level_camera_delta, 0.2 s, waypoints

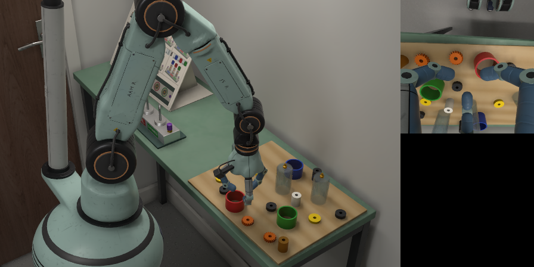R 105 1047 1165, -1 100 1, -13 -1 99, 42, tips 0 -29 133, 26 14 132, -25 14 132. Base. Camera 1991, -1 59 81, 100 1 0

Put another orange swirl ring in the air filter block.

R512540483498506499499i500500500m501499500 B500500500
